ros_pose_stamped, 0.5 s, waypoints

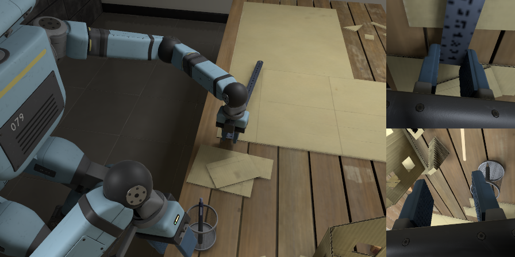R 624 -325 245, 42 -3 -91, -89 20 -42, 50. L 686 187 42, 0 -1 -100, 99 -16 0, 27. Camera 710 -612 823, -14 71 -69, 98 19 0
right_pose: {position: {x: 0.6240, y: -0.3250, z: 0.2448}, orientation: {x: -0.617, y: 0.757, z: -0.146, w: 0.158}}
right_gripper: {position: 0.0497}
left_pose: {position: {x: 0.6856, y: 0.1872, z: 0.0425}, orientation: {x: 0.760, y: 0.650, z: -0.003, w: 0.003}}
left_gripper: {position: 0.0272}

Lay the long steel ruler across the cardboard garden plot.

right_pose: {position: {x: 0.6240, y: -0.3249, z: 0.2448}, orientation: {x: -0.617, y: 0.757, z: -0.146, w: 0.158}}
left_pose: {position: {x: 0.5785, y: 0.1750, z: 0.0461}, orientation: {x: 0.915, y: 0.404, z: 0.002, w: -0.003}}
left_gripper: {position: 0.0009}
